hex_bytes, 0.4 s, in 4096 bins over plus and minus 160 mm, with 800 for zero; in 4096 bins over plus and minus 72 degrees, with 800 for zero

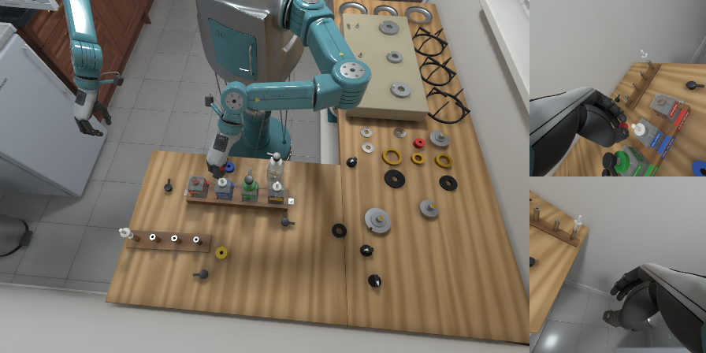R -530 703 511, 0 100 0, -49 0 -87, 30, tips 15 24 125, 24 69 126, 6 69 125. L -122 683 352, 1 100 0, 39 -1 92, 9, tips 15 -36 124, 24 -60 125, 7 -60 125. Base. Camera 893, 1 90 43, 100 -1 0

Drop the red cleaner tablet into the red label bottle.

800800800800800800AEC800800800800800800800800800BC660E8F88007FD91AFFF800800800800800800800800800800800800
